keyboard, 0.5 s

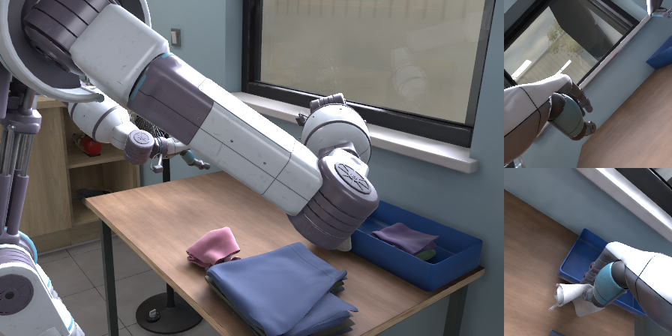R 235 474 1205, -19 97 -13, 81 23 54, 3, tips 16 38 153, 32 60 154, 5 63 155. L -127 478 1533, 54 67 51, -68 70 -19, 23, tips 21 -36 153, 30 -80 155, 6 -80 154. Base. Camera 619, 1 31 95, 100 -2 0

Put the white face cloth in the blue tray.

R> d9 f6 w7 k1 e1 j1 x3 thumb -1 1 0 L> x1
